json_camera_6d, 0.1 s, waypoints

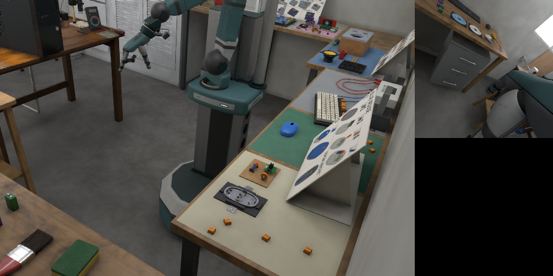R -291 -281 1417, -8 84 53, -89 18 -42, 72, tips 15 -12 123, 16 105 124, 6 44 75. Base. Camera 720, 8 -84 -54
{"arm": {"position": [-0.291, -0.281, 1.417], "rotation": [0.453, 0.507, -0.733, -0.888, 0.183, -0.422], "gripper": 0.072, "thumb": [0.015, -0.012, 0.123], "index": [0.016, 0.105, 0.124], "middle": [0.006, 0.044, 0.075]}, "base": [0.000, 0.000, 0.000]}

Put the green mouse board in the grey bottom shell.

{"arm": {"position": [-0.290, -0.275, 1.410], "rotation": [0.453, 0.507, -0.733, -0.888, 0.183, -0.422], "gripper": 0.067, "thumb": [0.015, -0.007, 0.124], "index": [0.016, 0.100, 0.125], "middle": [0.006, 0.043, 0.075]}, "base": [0.000, 0.000, 0.000]}
